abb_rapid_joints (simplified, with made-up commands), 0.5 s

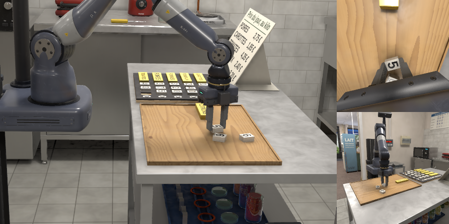R joints 19 52 73 0 54 -128, 559 -167 33, 0 0 -100, 94 33 0, 35. Torso joints 534. Base. Camera 267 -1739 594, 9 95 -31, 100 -8 4
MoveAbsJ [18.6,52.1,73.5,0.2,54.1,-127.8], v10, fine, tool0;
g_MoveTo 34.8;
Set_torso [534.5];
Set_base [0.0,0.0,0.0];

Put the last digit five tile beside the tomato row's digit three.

MoveAbsJ [11.8,41.9,85.0,0.3,53.0,-117.6], v200, fine, tool0;
g_MoveTo 25.8;
Set_base [0.1,0.0,0.0];
